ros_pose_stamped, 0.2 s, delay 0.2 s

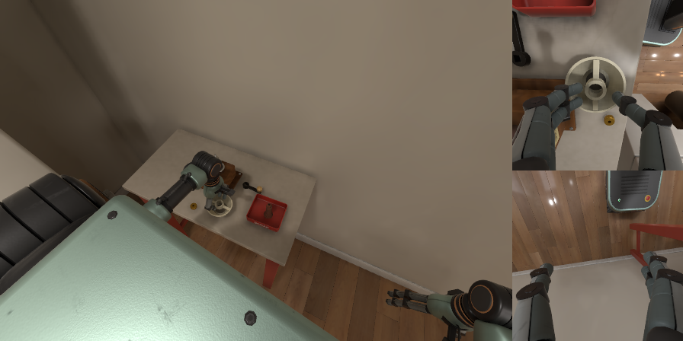R 365 -312 169, 0 0 -100, 0 100 0, 126, tips 0 -75 146, 12 74 147, -12 74 147. L 382 380 84, 0 0 -100, -100 -9 0, 42, tips 0 30 146, 12 -29 146, -12 -30 147. Base. Head 32 54. Camera 114 39 848, 50 31 -81, 52 -85 0
right_pose: {position: {x: 0.3650, y: -0.3120, z: 0.1688}, orientation: {x: 0.000, y: -1.000, z: 0.000, w: 0.001}}
right_gripper: {position: 0.1261}
right_thumb: {thumb_x: 0.0000, thumb_y: -0.0749, thumb_z: 0.1456}
right_index: {index_x: 0.0115, index_y: 0.0736, index_z: 0.1467}
right_middle: {middle_x: -0.0115, middle_y: 0.0736, middle_z: 0.1467}
left_pose: {position: {x: 0.3823, y: 0.3805, z: 0.0836}, orientation: {x: 0.738, y: -0.675, z: -0.001, w: 0.001}}
left_gripper: {position: 0.0421}
left_thumb: {thumb_x: 0.0000, thumb_y: 0.0297, thumb_z: 0.1455}
left_index: {index_x: 0.0115, index_y: -0.0293, index_z: 0.1464}
left_middle: {middle_x: -0.0115, middle_y: -0.0296, middle_z: 0.1465}
base: {forward: 0.0000, left: 0.0000, turn_left: 0.000}
head: {pan: 0.550, tilt: 0.940}

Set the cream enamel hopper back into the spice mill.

right_pose: {position: {x: 0.3650, y: -0.3122, z: 0.1687}, orientation: {x: 0.000, y: -1.000, z: 0.000, w: 0.000}}
left_pose: {position: {x: 0.3835, y: 0.3807, z: 0.0616}, orientation: {x: 0.740, y: -0.672, z: 0.000, w: -0.003}}
left_gripper: {position: 0.0397}
left_thumb: {thumb_x: 0.0000, thumb_y: 0.0289, thumb_z: 0.1453}
left_index: {index_x: 0.0115, index_y: -0.0282, index_z: 0.1462}
left_middle: {middle_x: -0.0115, middle_y: -0.0283, middle_z: 0.1464}
base: {forward: 0.0001, left: 0.0000, turn_left: 0.000}
head: {pan: 0.549, tilt: 0.940}
